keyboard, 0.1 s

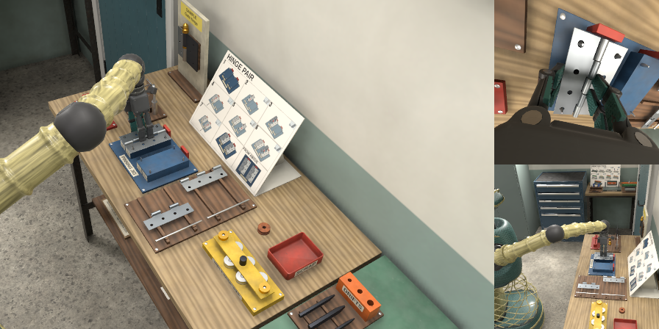R -254 1169 1352, 12 98 -18, 55 -21 -81, 51. Base. Camera 1216, 6 69 72, 100 -9 0

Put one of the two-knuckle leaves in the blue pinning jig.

> f1 s1 z10
